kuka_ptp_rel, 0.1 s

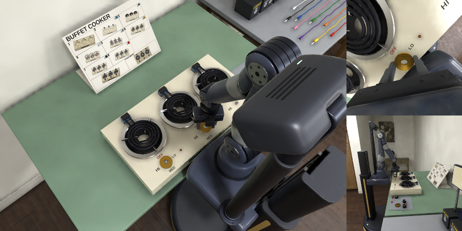R joints 5 10 139 0 32 31, 240 -17 124, 0 0 -100, -59 -81 1, 51. Torso joints 530. Base. Camera -62 429 1118, 37 -33 -87, -66 -75 0

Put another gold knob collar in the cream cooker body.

PTP_REL {A1 -0.42, A2 1.41, A3 0.06, A4 -0.28, A5 -1.29, A6 0.61}
GRIP(41.6)
